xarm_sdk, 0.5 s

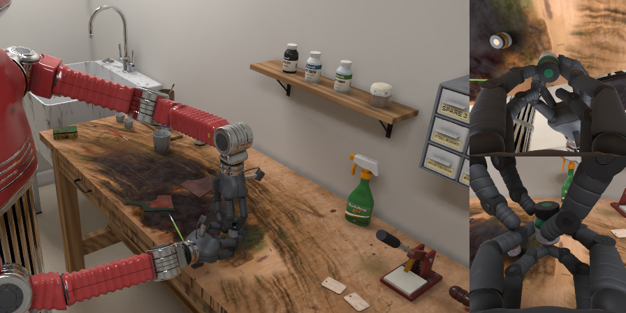R 644 77 105, 60 78 -17, 79 -61 0, 26, tips 19 -21 146, 18 22 146, -18 5 145, -18 -4 145. L 634 76 151, 1 0 -100, 47 -88 0, 28, tips 18 23 147, 18 -21 147, -18 -20 146, -18 20 147. Camera 722 -995 874, -7 89 -45, 99 10 5
right.set_servo_cartesian([644.3, 77.4, 104.6, -179.8, -80.1, 52.4])
right.set_gripper_position(176)
right.move_thumb(18.8, -20.6, 146.0)
right.move_index(18.4, 21.5, 145.9)
right.move_middle(-18.4, 4.5, 145.0)
right.move_ring(-18.4, -4.5, 145.0)
left.set_servo_cartesian([633.5, 76.3, 151.3, 179.9, -0.4, 28.2])
left.set_gripper_position(191)
left.move_thumb(18.2, 23.0, 147.1)
left.move_index(18.4, -21.4, 147.0)
left.move_middle(-18.4, -19.9, 146.4)
left.move_ring(-18.4, 19.6, 146.5)

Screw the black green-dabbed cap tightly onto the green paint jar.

right.set_servo_cartesian([644.4, 77.2, 104.9, -179.6, -80.1, 52.2])
right.set_gripper_position(76)
right.move_thumb(18.7, 11.3, 129.2)
right.move_index(16.4, -22.6, 120.9)
right.move_middle(-18.4, -33.1, 115.1)
right.move_ring(-18.4, 33.1, 115.1)
left.set_servo_cartesian([633.4, 76.5, 151.3, 179.9, -0.3, 28.2])
left.set_gripper_position(198)
left.move_thumb(18.1, 23.3, 146.8)
left.move_index(18.4, -21.8, 146.0)
left.move_middle(-18.4, -10.7, 146.5)
left.move_ring(-18.4, 10.5, 146.6)
